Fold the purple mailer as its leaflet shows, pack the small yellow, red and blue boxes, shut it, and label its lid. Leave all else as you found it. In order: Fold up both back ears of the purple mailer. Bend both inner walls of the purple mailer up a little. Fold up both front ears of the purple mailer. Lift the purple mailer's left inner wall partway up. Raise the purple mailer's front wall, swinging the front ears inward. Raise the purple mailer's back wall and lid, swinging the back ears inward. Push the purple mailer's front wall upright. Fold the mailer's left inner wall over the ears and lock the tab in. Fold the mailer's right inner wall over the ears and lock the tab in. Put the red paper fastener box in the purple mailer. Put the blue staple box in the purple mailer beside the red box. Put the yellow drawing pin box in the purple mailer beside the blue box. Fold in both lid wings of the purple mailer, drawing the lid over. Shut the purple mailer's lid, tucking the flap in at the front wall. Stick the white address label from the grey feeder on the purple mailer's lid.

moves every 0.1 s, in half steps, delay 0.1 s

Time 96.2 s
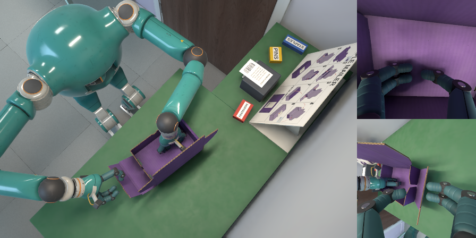C571 R441755279568572515454558433036t500472630i512526630m488525631e330725291 L484788323500600491422495437015t500517629i512485630m488485630e509746396

R462546453501494482500
R473548471501494484500
R487554483500494486500
R497558491500494486500t500499500i500501501m500502500
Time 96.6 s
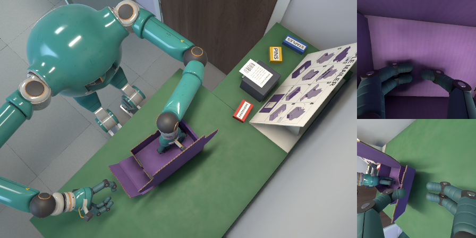C571 R434766272576563518464563431036t500472630i512526630m488525631e323726294 L484788323500600491422495437015t500517629i512485630m488485630e509746396

R508552499500494490500i500501501
R515540509499496492500t500497500i500503500m500503500
R533512522501498494500
R547488533503498496500t500497500i500503500m500503500
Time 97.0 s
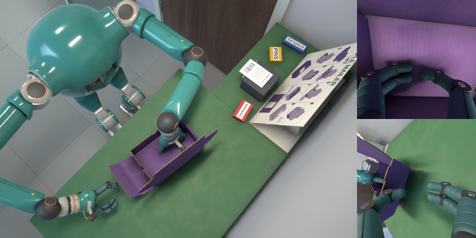C571 R438773274579557521471565430041t500470630i512528631m488528631e324729293 L484788323500600492422495437015t500517629i512485630m488485630e509746396

R554480538503496496500t500497500i500503500m500503500
R553484536503496494500i500503500e531504485
R549486533503496494500t500496502i500504501m500504501e531498487
R545488532503496494500t500497501m500503501e531504487
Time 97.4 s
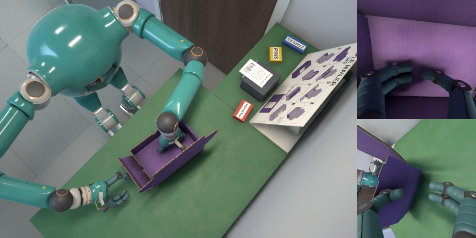C571 R448769281581554524475568431046t500468630i512531631m488531631e329730290 L484788323500600492422495437015t500517629i512485630m488485630e509746396

R544492530505498495500t500494504i500504504m500505504
R544498530505498497500t500494505i500504505m500505505
R549500533503496494500t500491507i500505506m500505506
R551506535499496494500t500494504 Lm500495506
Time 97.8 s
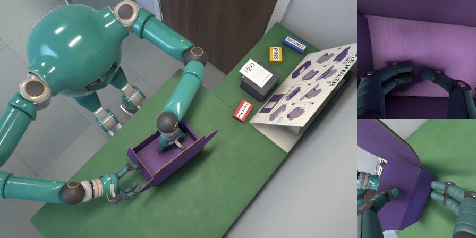C571 R459768290582550528480571432059t500461635i512537636m488537636e338732286 L484788323501600492422495437015t500517629i512485630m488485630e509746396

R538510529489506504500t500497501
R521512520477518516500t500504497i500499500m500499500e526450502 Lm500495507
R512512512472522522500t500506495e529434507
R511516506472524523500i500498498m500498498e538448505
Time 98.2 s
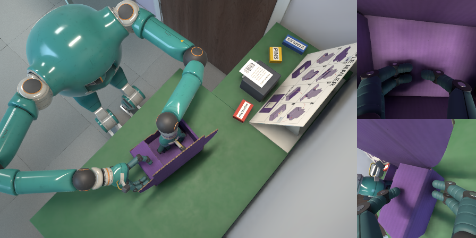C571 R465770294579560512468558425059t500462634i512538638m488538638e344724286 L484788323501600491422495437015t500517629i512485630m488485631e509746396

R512522502471526525500t500503500i500498500m500498500
R513522498469528525500t500504501i500496500m500496500
R511524496470528523500t500508500i500493500m500493500
R509526495472526520500t500504501i500497500m500497500
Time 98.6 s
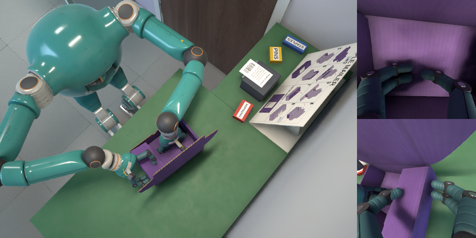C571 R466774295569572487447536423053t500465633i512535637m488535638e352719286 L484788323500600492422495437015t500517629i512485630m488485631e509746396

R507524495479524519500t500501501m500499500
R503524494482522519500t500499501
R501520494485518518500
R498518498487516516500t500501499i500501499m500501499e547488508
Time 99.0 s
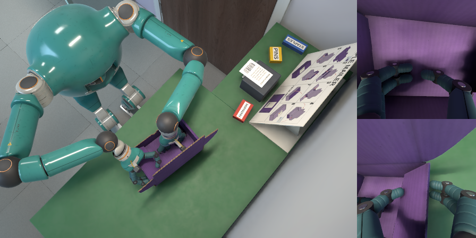C571 R467778293554576464431516430049t500467634i512533637m488533638e366718287 L484788323500600492422495437015t500517629i512485630m488485631e509746396

R496516499489514514500i500500499m500500499e541488509
R494516497492512513500e535492508
R494516497492510511500t500501499m500500499 Lm500494506
R496512497492510509500t500501499i500499499m500499499
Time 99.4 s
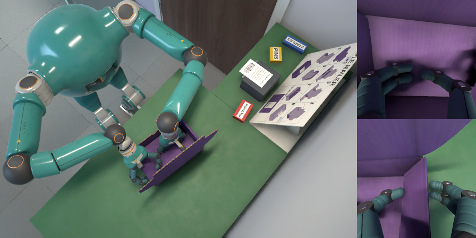C571 R465782293541578452423502437048t500468633i512533636m488533637e377715289 L484788323500600492422495437015t500517629i512485630m488485631e509746396

R497510495495508507500t500502499
R495510495495506507500
R495508495497502504500i500499499m500499499
R497506493503496496500
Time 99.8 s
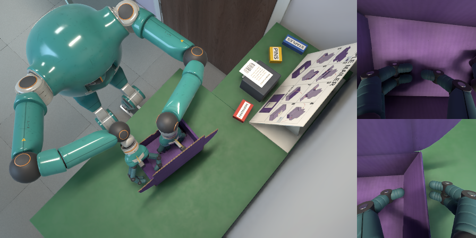C571 R464783293536577448420497440046t500469632i512531635m488532636e380715289 L484788323500600492422495437015t500517629i512485630m488485631e509746396

R497504493505496495500t500501499
R497502493t500502499i500500499
R497502493t500503498i500499499m500499499
R499502496t500504498
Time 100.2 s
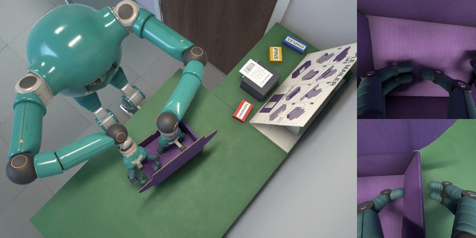C571 R464783292539578450421500439046t500468632i512531634m488531635e377716288 L484788322500600491422495437014t500517629i512485630m488486630e509746396

Rt500505498i500498499m500498499 Lm500493506
Ri500498499m500498499
Rt500506498i500498499m500498499
Rt500506498i500498499m500498499 Lm500492506
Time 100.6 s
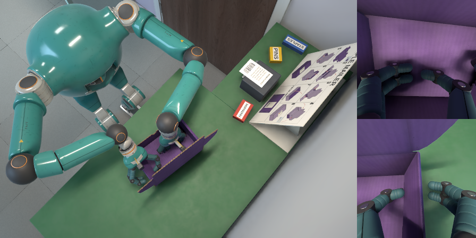C571 R464783292539578450421500439042t500469631i512529633m488529634e377716288 L484788322500600491422495437014t500517629i512485630m488486630e509746396

Rt500506497i500498498m500498498
Rt500510495i500493495m500493494
Rt500513495i500491495m500491495 Lm500491507
hold
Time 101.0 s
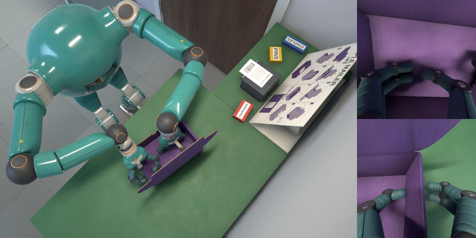C571 R464783292539578450421500439031t500475628i512523629m488523629e377716288 L483788322500600491422495437014t500517629i512485630m488487630e509746396

Rt500510497i500495499m500495499 Lm500490507
Rt500508497i500496499m500496499 Lm500489507
Rt500509497i500495499m500495499 Lm500488507
Rt500510496i500494498m500494498
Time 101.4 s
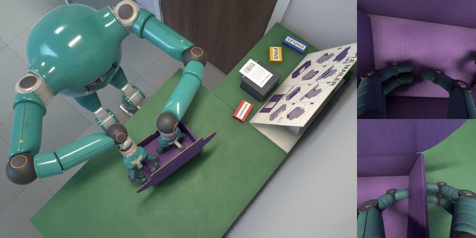C571 R463783292539578450421500439023t500479628i512519628m488519628e377716288 L483788322500600491422495437014t500517629i512485630m488487630e509746396

Rt500511495i500493498m500493498 Lm500487508
Rt500511495i500492498m500493498
R500500498t500511495i500492498m500492498 Lm500487508
R500500498t500511495i500492498m500492498
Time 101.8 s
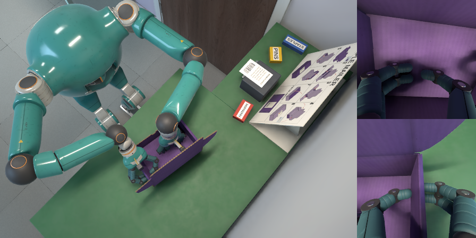C571 R463784291538578450421500439015t500484628i512516628m488516628e377716288 L483788322500600491422495437014t500517629i512485630m488487630e509746396

Rt500511494i500491497m500492497 Lm500486508
Rt500511494i500491497m500491497
Rt500511494i500490497m500491497
Rt500511494m500490497 Lm500486508
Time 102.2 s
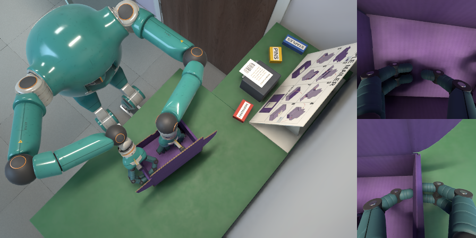C571 R463784291538578450421500439010t500487628i512514628m488514628e376716288 L483788322500600491422495437015t500517629i512485630m488485630e509746396

Rt500510494m500492497
Rt500512492i500490496m500490496 Lm500487508
Rt500513491i500489495m500489495
Ri500488495
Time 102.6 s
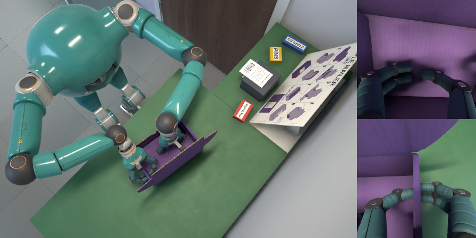C571 R463784291538578450421500439006t500489628i512512628m488512628e376716288 L483788322500600491422495437015t500517629i512485630m488484630e509746396

Rt500515490i500487494m500487494 Lm500488508
Rt500515489i500487494 Lm500488508
Rt500516489i500487494m500487494 Lm500489508
Rt500511493i500491496m500491496 Lm500489509
R500502500t500502498i500498499m500498499
R498506498t500499500i500500499m500500499 Lm500490509
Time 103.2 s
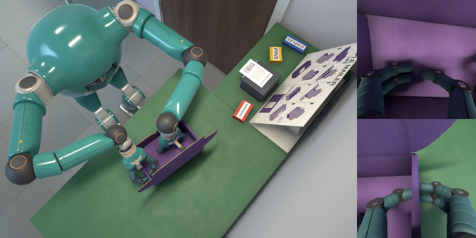C571 R463784291538578450421500439004t500490629i512511629m488511629e376716288 L483788322500600491422495437015t500517629i512485630m488483630e509746396

R498514498t500498499i500502499m500502499
R500522498t500498500i500503500m500503500
R500528500i500502500m500502500 Lm500490508
R500532500t500499500
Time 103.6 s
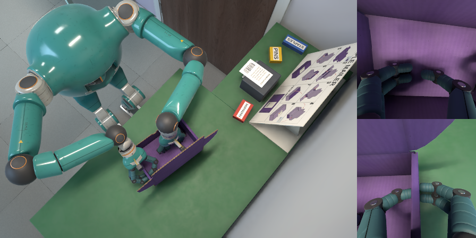C571 R463785291539577450421500439008t500487628i512513628m488513628e376717288 L483788322500600491422495437015t500517629i512485630m488484631e509746396

R500536498
R501536496
hold
R499530494t500499500i500501500m500501500
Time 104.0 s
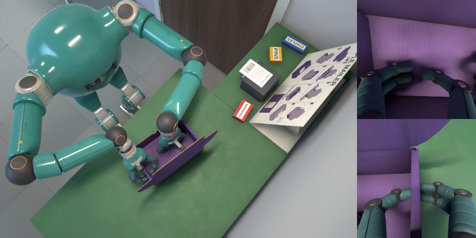C571 R463786292539579453422502438010t500486629i512514628m488514628e376718288 L483788322501600491422495437015t500517629i512485630m488484631e509746396

R499516494 Lm500491507
R499504494
R501494494t500498501i500500501m500500501
R501490496t500500501i500498502m500498502
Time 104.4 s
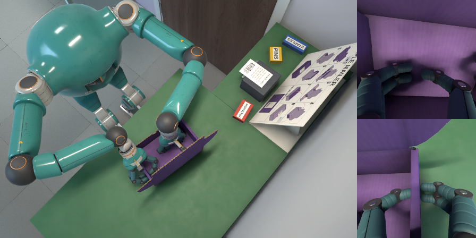C571 R463785292538580453421501438012t500486629i512515628m488515628e376717288 L483788322500600491422495437015t500517629i512485630m488484631e509746396

R501492496
Rt500501499i500497501m500497501
R501500496498500500500t500502499i500501500m500501500 Lm500491507
Rt500507496i500497498m500497498
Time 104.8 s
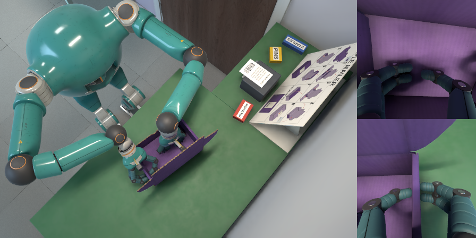C571 R463784291538578450421500439012t500484630i512513630m488513630e376717288 L483788322500600491422495437015t500517629i512485630m488484631e509746396

Rt500513492i500492495m500492495
Rt500517489i500488493m500488493
Rt500513492i500490495m500491495 Lm500492507
Rm500491496
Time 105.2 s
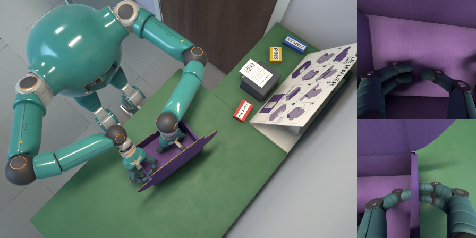C571 R463784291538578450421500439004t500489628i512511629m488510629e376717288 L483788322500600491422495437015t500517629i512485630m488484631e509746396

Rt500511494i500491497
Rt500510494i500492497m500492497
R500500498t500508495i500493497m500493497
Rt500507495i500494497m500495497
Rt500506496i500496498m500496498
Rt500505497m500497498
R500502498500502502500t500504498i500497499m500497499
R502504500497504506500e519492507
R504506501495506507500m500498499
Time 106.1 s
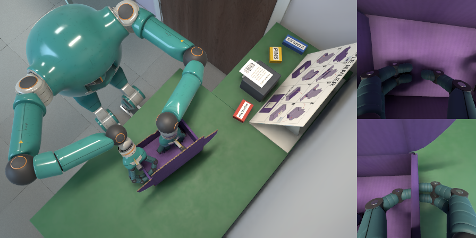C571 R463784291537578449420498439005t500489629i512511630m488510629e376717288 L483788322500600491422495437015t500517629i512485630m488485631e509746396

R504512501
R504520501t500503498 Lm500492506
R502526500i500496498m500496498
R502532500t500504498
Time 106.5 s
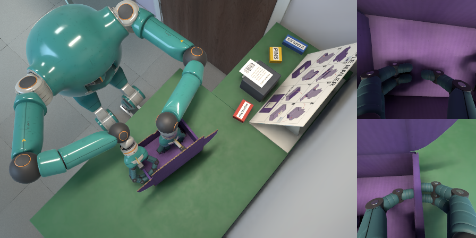C571 R463784291535577446419496441005t500490628i512511629m488511629e380716289 L483788322500600491422495437015t500517629i512485630m488484631e509746396

R502536500t500505497i500495498m500495498 Lm500493506
R500540500t500504498m500496499
R500542500t500503499i500496500m500496500
R500542500
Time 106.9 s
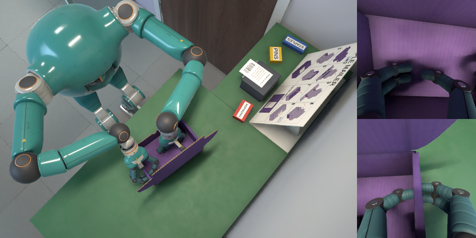C571 R463785291535577447419496441005t500490627i512512628m488512628e380717289 L483788322501600491422495437015t500517629i512485630m488484631e509746396

Ri500496500m500496500 Lm500493506
hold
Rt500502499i500497500m500497500
R500540500t500501500i500498500m500498500
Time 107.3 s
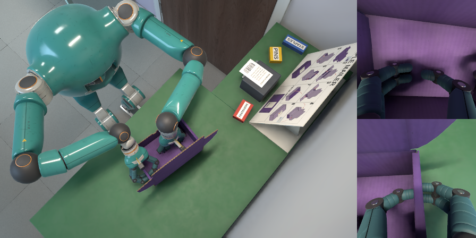C571 R463785291534578447419496441005t500490627i512512629m488512628e380717289 L483788322501600491422495437015t500517629i512485630m488484631e509746396

Ri500499500m500499500 Lm500493506
Rt500499500i500499500m500499500
Ri500499500m500499500 Lm500494506
R500538498t500498500i500501500m500501500
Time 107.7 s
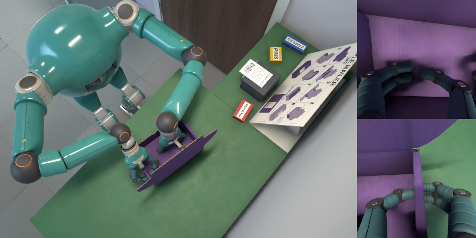C571 R463785292534579448419496441007t500490627i512514629m488513629e380717289 L483788322501600491422495437015t500517629i512485630m488485631e509746396

Rt500498500
hold
hold
hold
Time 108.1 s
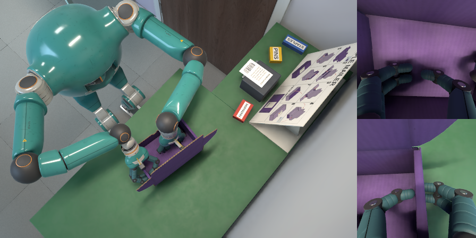C571 R463786292534579449420496441010t500488627i512515629m488515629e380717289 L483788322501600491422495437015t500517629i512485630m488485631e509746396

hold
hold
hold
Ri500498500
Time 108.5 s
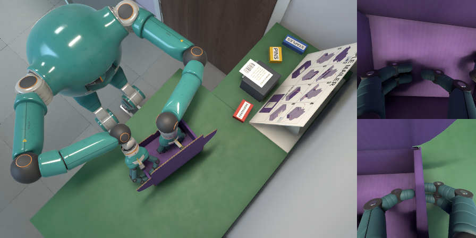C571 R463786292534579449420496441010t500488627i512515629m488515629e380717289 L483788322501600491422495437015t500517629i512485630m488485631e509746396

Rm500498500
hold
Rt500498500i500499500m500499500 L500518500
R499520496496500497500i500499500m500500499 L500498500
R499502496501496496500t500498500i500501500m500501499 L502470500
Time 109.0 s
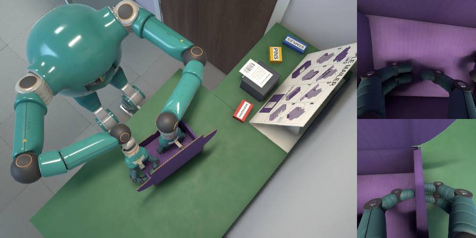C571 R463786292533580450420496441011t500487627i512515629m488515629e380717289 L483788323500600491422495437015t500517629i512485630m488485631e509746396

R496466497505496497500t500498500i500502500m500502499 L504430501498502500500e500450500
R493426503510496502500i500503500m500502500e470462507 L504398503498504500500i500499500m500501497e498420502
R483406513515498507500t500495502i500504501m500503502e469452513 L507392516m500504495e500408514
R474408524518500513500t500495502e483476507 L515400531498502498500t500502500i500498500m500503495e507414532
